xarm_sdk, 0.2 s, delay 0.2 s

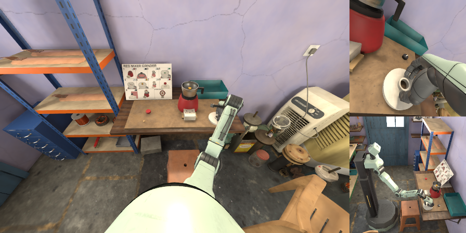R 708 -323 55, 2 0 -100, 96 -29 2, 51, tips 20 21 148, 31 91 150, 8 91 150, -13 49 80. Base. Head 0 46. Camera 111 0 665, 69 0 -72, 0 -100 0
arm.set_servo_cartesian([708.4, -322.9, 54.9, 179.0, -0.2, 73.0])
arm.set_gripper_position(377)
arm.move_thumb(19.8, 20.8, 148.2)
arm.move_index(30.8, 90.7, 149.7)
arm.move_middle(8.1, 91.2, 150.0)
arm.move_ring(-13.3, 48.5, 79.6)
base.move(0.0, 0.0, 0.0)
head.move(-0.1, 46.0)

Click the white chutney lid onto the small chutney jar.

arm.set_servo_cartesian([708.4, -322.1, 50.0, 179.0, -0.2, 72.8])
arm.set_gripper_position(374)
arm.move_thumb(19.4, 21.4, 148.2)
arm.move_index(30.8, 90.1, 149.6)
arm.move_middle(8.0, 91.3, 149.9)
arm.move_ring(-13.3, 48.5, 79.7)
head.move(-0.2, 46.0)
